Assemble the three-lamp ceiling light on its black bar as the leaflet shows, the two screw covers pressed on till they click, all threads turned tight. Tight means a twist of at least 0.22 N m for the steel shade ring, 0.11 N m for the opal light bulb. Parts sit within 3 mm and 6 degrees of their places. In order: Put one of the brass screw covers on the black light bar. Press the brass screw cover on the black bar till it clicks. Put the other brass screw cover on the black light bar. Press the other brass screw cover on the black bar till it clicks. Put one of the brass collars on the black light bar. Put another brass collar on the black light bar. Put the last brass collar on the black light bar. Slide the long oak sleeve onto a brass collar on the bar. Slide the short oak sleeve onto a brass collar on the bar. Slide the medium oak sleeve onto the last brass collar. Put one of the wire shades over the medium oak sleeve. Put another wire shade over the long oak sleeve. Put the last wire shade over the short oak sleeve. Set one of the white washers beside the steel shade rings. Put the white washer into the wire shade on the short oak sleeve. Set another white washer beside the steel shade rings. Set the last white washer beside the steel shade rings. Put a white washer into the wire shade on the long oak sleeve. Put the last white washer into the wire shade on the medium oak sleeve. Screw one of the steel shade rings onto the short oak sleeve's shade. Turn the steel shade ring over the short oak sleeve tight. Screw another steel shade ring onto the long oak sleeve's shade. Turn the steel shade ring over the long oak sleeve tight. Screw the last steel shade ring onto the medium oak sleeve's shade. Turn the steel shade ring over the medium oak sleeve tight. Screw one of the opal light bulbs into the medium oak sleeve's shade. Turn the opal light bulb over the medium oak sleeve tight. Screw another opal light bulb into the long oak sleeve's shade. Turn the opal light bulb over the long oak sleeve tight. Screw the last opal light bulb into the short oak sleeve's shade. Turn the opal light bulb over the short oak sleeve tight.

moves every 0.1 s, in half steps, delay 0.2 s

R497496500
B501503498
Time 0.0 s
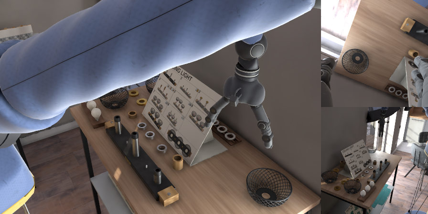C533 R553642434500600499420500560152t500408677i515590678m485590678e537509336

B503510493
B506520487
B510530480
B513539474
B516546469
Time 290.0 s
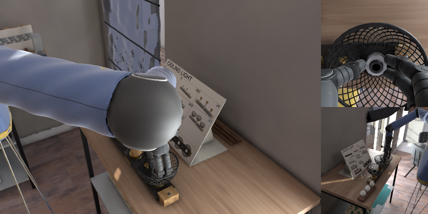C533 R493701453500600500517500402033t500473676i515527678m485528678e490569356

R497496500500594500500
R496496501500594500500
R494496500500596500500e496508493
R494496500500594500500
R496496501500594500500
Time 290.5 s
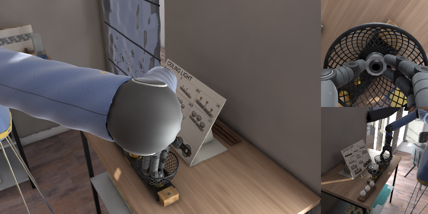C533 R493701452500600500441500420033t500472676i515527677m485527678e489571355

R496498501500594500500
R496498501500594500500e496506493
R496496501501594502500
R496498501501594502500e496504495
R494498500500594500500
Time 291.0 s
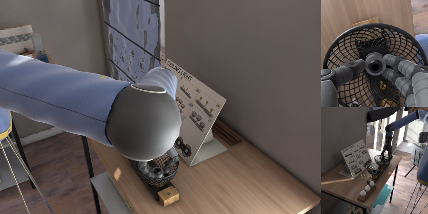C533 R493701452500600500400500496033t500471676i515526677m485526678e489573354

R494496502500596500500t500511497i500495499m500493498
R494498502500594500500
R496498501501594502500e496506495
R496498501501594502500
R494498502500594500500
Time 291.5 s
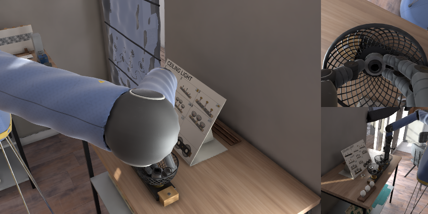C533 R493701452500600500442500581033t500471676i515526677m485526678e488574353

R493498501500594500500
R494498502501592502500e496504493
R494498502501594502500
R494498502500594500500e498506494
R494498502500594500500
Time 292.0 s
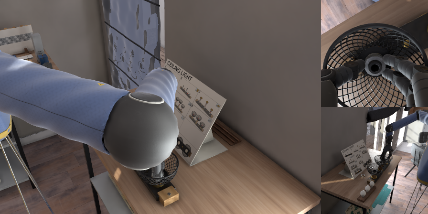C533 R493701452500600500518500598033t500471676i515525677m485526678e488576352

R494498502502594499500e495506491
R494498502502594499500
R495498504501588502500t500508497i500497499m500494498
R497498503501554502500t500502500i500499500m500497500
R496498501500518500500t500498500i500501500m500499500
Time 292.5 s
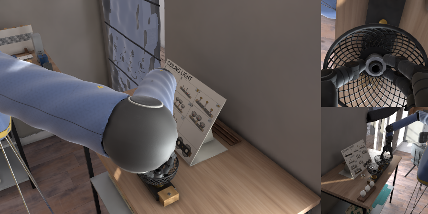C533 R492701452500600500587500549032t500472676i515526677m485528678e488578352

Rt500497500i500502500m500501500
R497498500500494500500t500496500i500503500m500502500e499494498
R497498500500460500500e499492498
R498496501500424500500i500502500
R497496500500410500500
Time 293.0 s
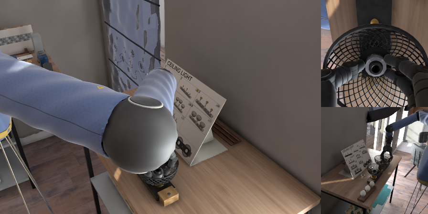C533 R492701452500600500585500553038t500468676i515529678m485530679e488577352

R499496498500408500500e497496497
R500498500499406498500
R498496501499406498500
R498496501500408500500e500494497
R498498501500406500500i500501500m500501500
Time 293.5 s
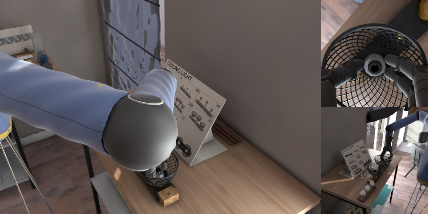C533 R492701452500600500512500599040t500468676i515530678m485531679e488576353

R498498501499406498500
R498496501499406498500e500492500
R498496501500406500500i500501500
R498496501500408500500
R498496501500408500500e500494500
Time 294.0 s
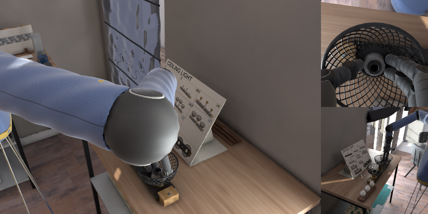C533 R493701452500600500430500571041t500467676i515530678m485531679e489574353

R498498501500408500500
R498498504500408497500
R497498503500406497500e499500498
R497496503500406500500
R496496501500408500500e499494498
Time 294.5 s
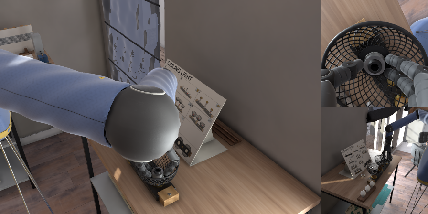C533 R493701452500600500401500489041t500467676i515531678m485531679e489573354

R496496501499408498500
R497496503499408498500
R496498501500406500500e499494498
R496498501500406500500
R496496501500406500500
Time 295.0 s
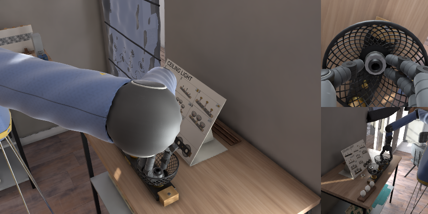C533 R493701452500600500454500411041t500467676i515531678m485531679e489571355

R496496501500408500500e499496498
R496498501500408500500t500504500i500496500m500495499
R496498501499408498500m500494499e500496500
R496498501500408497500t500505500i500501500
R496496501500428500500t500504500i500502500m500501500e499496498
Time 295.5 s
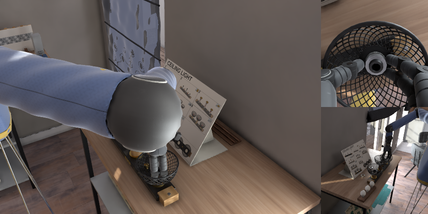C533 R492701452500600500532500405037t500470676i515530678m485529678e490569356

R497496500500464500500t500501500i500499500m500499500
Rt500504499i500495499m500496499
Rt500507497i500492498m500493498
Rt500507498i500494499
R497496503500522500500t500511497i500491498m500492498
